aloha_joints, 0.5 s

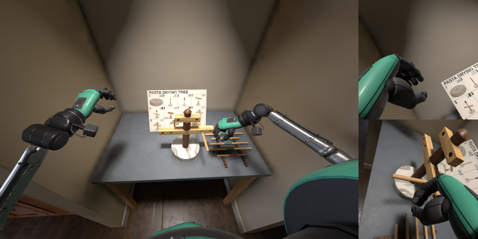R joints -4 62 1 108 88 -66 -41, 403 -320 206, -3 3 -100, 61 80 1, 2, tips 16 40 122, 23 57 124, 6 58 124, -10 40 64, -21 39 57. L joints 14 37 -14 122 29 -31 20, 547 134 402, 68 -39 -63, -60 19 -77, 20, tips 15 -30 125, 21 -64 125, 4 -64 125, -12 -65 122, -28 -67 109. Torso joints 366. Base. Head -15 40. Camera 93 -21 671, 72 -19 -67, -25 -97 1
[0.248, 0.640, -0.246, 2.131, 0.509, -0.550, 0.343, 0.20, 0.015, -0.030, 0.125, 0.021, -0.064, 0.125, 0.004, -0.064, 0.125, -0.012, -0.065, 0.122, -0.028, -0.067, 0.109, -0.068, 1.086, 0.013, 1.880, 1.534, -1.148, -0.722, 0.02, 0.016, 0.040, 0.122, 0.023, 0.057, 0.124, 0.006, 0.058, 0.124, -0.010, 0.040, 0.064, -0.021, 0.039, 0.057, 0.366, 0.000, 0.000, 0.000, -0.256, 0.706]

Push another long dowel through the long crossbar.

[0.248, 0.640, -0.246, 2.131, 0.507, -0.551, 0.343, 0.21, 0.015, -0.029, 0.125, 0.021, -0.065, 0.126, 0.004, -0.064, 0.125, -0.012, -0.065, 0.122, -0.027, -0.068, 0.109, -0.228, 1.049, 0.118, 1.787, 1.358, -0.960, -0.490, 0.13, 0.015, 0.033, 0.124, 0.024, 0.061, 0.126, 0.006, 0.060, 0.125, -0.010, 0.040, 0.066, -0.021, 0.039, 0.060, 0.366, 0.000, 0.000, 0.000, -0.256, 0.705]
